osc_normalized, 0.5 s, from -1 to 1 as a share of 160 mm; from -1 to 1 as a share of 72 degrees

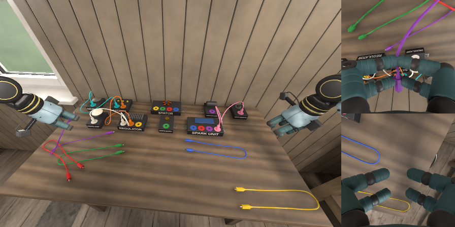R 483 -374 147, 17 6 -98, 34 -94 0, 22, tips 19 -19 109, 19 20 109, -19 19 109, -19 -20 109. L 444 423 155, 33 -14 -94, 25 97 -6, 0, tips 19 4 107, 19 -6 107, -19 -11 106, -19 11 106. Base. Camera 136 7 528, 73 6 -68, 8 -100 0

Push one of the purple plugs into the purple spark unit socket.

[-0.001, 0.002, 0.001, 0.000, 0.000, 0.000, 0.60, 0.000, 0.000, 0.000, 0.000, 0.000, 0.000, 0.000, 0.000, 0.000, 0.000, 0.000, 0.000, -0.055, 0.235, 0.457, -0.322, -0.050, 0.457, 1.00, 0.000, 0.000, 0.000, 0.000, 0.000, 0.000, 0.000, 0.000, 0.000, 0.000, 0.000, 0.000, 0.000, 0.000, 0.000]
